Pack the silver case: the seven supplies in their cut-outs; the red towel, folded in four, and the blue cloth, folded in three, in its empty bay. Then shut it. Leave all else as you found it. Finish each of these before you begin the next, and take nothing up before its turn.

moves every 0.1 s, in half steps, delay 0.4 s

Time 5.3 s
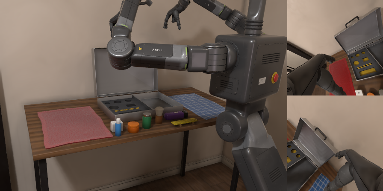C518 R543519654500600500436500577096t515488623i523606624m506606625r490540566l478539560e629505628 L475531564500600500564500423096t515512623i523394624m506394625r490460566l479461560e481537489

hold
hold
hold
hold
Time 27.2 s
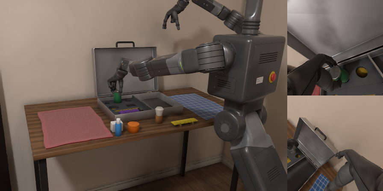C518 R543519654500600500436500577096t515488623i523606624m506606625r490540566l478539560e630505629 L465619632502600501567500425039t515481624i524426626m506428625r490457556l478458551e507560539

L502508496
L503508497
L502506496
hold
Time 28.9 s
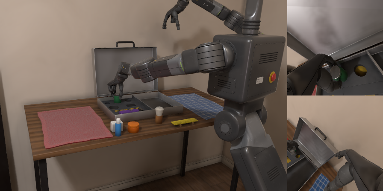C518 R543519654500600500436500577096t515488623i523606624m506606625r490540566l478539560e630505629 L465624632502600501567500425045t515485624i524423626m506425625r490457556l478458551e509562541

Lr500501504l500501503
L502494496l500500503
L502482496r500500502l500500502
L502468495i500499500r500500502
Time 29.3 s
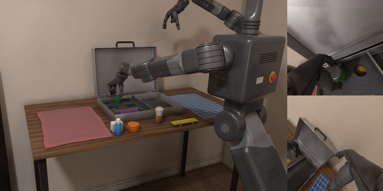C518 R543519654500600500436500577096t515488623i523606624m506606625r490540566l478539560e630505629 L465624632502600501567500426051t515486624i524421626m506421625r490458559l478459554e509562541

L506446481r500500502e458484462
L513430462500502500500t500501500i500498500m500498500r500500502l501500501
L520438430500506500500i500499500r500500502
L530462408500508500500t500502500i500499500
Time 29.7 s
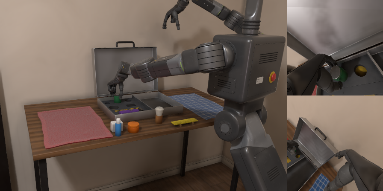C518 R543519654500600500436500577096t515488623i523606624m506606625r490540566l478539560e630505629 L465622632502600501567500426051t515486624i524421626m506420625r490460563l478460558e507561540

L535484393500508500500i500499500m500499500
L536494389498510499500m500499500
L536498389498510499500t500502500i500498500m500498500e464502390
L537500387498510499500
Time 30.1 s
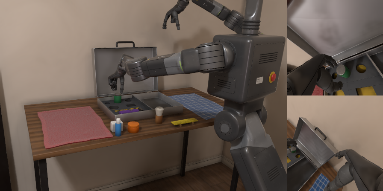C518 R543519654500600500436500577096t515488623i523606624m506606625r490540566l478539560e630505629 L467611623501600502565501424053t515487624i524419626m506419625r490460566l479460559e494560522

L539500388498510499500t500502500i500498500m500498500
L539500388498510499500
L536500389498510499500t500502500i500498500m500498500
L537502387498510499500
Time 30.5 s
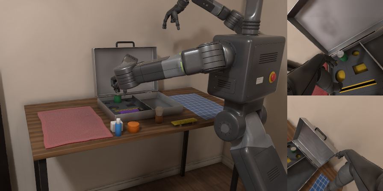C518 R543519654500600500436500577096t515488623i523606624m506606625r490540566l478539560e630505629 L474609602500600502560501420057t515489624i524418626m506417625r490460566l479460559e486561499

L537500387498510499500t500502500i500498500m500498500
L539500388498510499500e509464392
L538502390498510499500t500502500i500498500m500498500
L537506392498510499500
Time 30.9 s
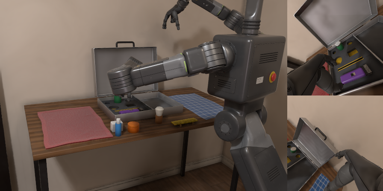C518 R543519654500600500436500577096t515488623i523606624m506606625r490540566l478539560e630505629 L482610579500600501555501416060t515491624i524416626m506415625r490460566l479460559e484559476

L533526407498508499500t500502500i500498500m500498500
L526548428498506499500
L516554459
L508546482
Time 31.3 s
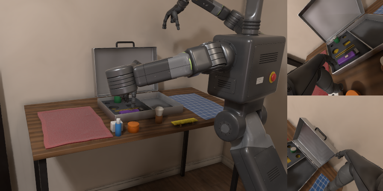C518 R543519654500600500436500577096t515488623i523606624m506606625r490540566l478539560e630505629 L489610557500600501549501413064t515493624i524414626m506413625r490460566l479460559e488552455

L503526497
hold
hold
L503498499
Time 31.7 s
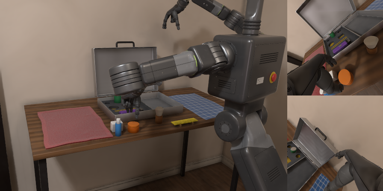C518 R543519654500600500436500577096t515488623i523606624m506606625r490540566l478539560e629505628 L493619544500600500546500411067t515494624i524412626m506412625r490460566l479460559e491551447

hold
hold
hold
L504498502
hold
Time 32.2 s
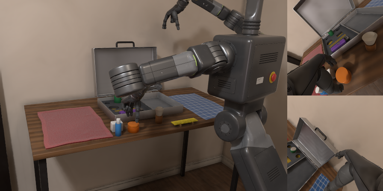C518 R543519654500600500436500577096t515488623i523606624m506606625r490540566l478539560e629505628 L493622544500600500546500411067t515494624i524412626m506412625r490460566l479460559e491551448

hold
L502498501
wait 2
L502506501
L500516500502502501500
L500530500
L502536501
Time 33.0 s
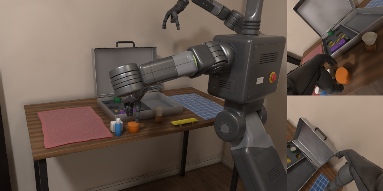C518 R543519654500600500436500577096t515488623i523606624m506606625r490540566l478539560e629505628 L493622545500600500546500411067t515494624i524412626m506412625r490460566l479460559e491551448

L502534501
L502524501
L503512499
hold
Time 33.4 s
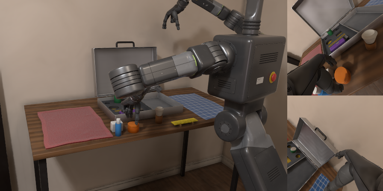C518 R543519654500600500436500577096t515488623i523606624m506606625r490540566l478539560e629505628 L493626545500600501545500411067t515494624i524412626m506412625r490460566l479460559e491554449

hold
Lt500497500i500502500m500503501
Lt500495500i500504500m500505501
Lm500505500
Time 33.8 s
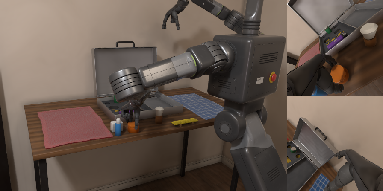C518 R543519654500600500436500577096t515488623i523606624m506606625r490540566l478539560e629505628 L493631545500600501545501411067t515494624i524412626m506412625r490460566l479460559e491555449

Lt500496500i500504500m500505500
Lt500496500i500504500m500505500
Lt500496500i500505500m500505500
Lt500496500i500505500m500506500
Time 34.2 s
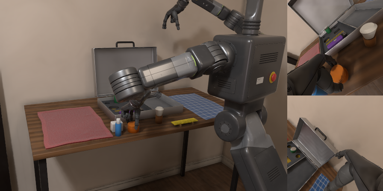C518 R543519654500600500436500577096t515488623i523606624m506606625r490540566l478539560e629505628 L493631545500600501545501411059t515490624i524416626m506416626r490460566l479460559e491555449

Lt500499500i500501500m500501500
Lt501492499i500502499m500503499r500500499l500500499
Lt501486498i499505499m500505498r500500497l500500497
Lt501485498i499506499m500507498
Lt501485498i499509499m500509498r500500497
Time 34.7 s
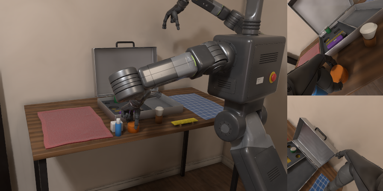C518 R543519654500600500436500577096t515488623i523606624m506606625r490540566l478539560e629505628 L493631545500600501545501411053t515489625i524420626m506421626r490460566l479460559e491555449

L502496501r500500497l501499498
L502484501t500485498l501499498
L502466501r500500497l500499498
L500440504
L495420511499498502500r500499497l500500498
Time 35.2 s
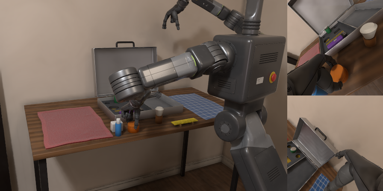C518 R543519654500600500436500577096t515488623i523606624m506606625r490540566l478539560e629505628 L493631545500600501545501411051t515486624i524420625m506422625r490460562l479460556e491555449

L487414534500496500500
L475424557500494500500r500499498l500499498e480496544
L464446580500490500500
L457468592500488500500r499499499
